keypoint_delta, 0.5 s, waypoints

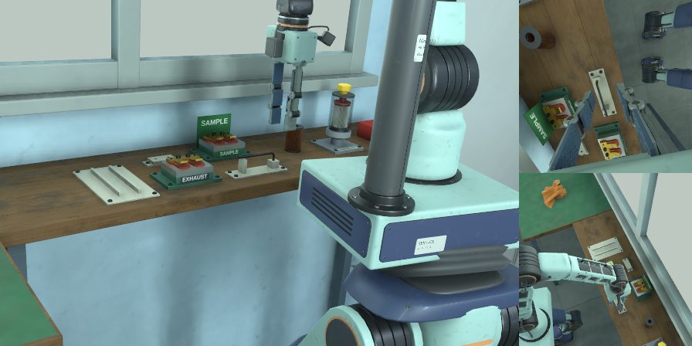R 77 330 1247, 0 100 1, 57 1 -82, 41. Camera 454, 3 35 94, 100 -8 0

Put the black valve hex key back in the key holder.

R510486485502501499502500499
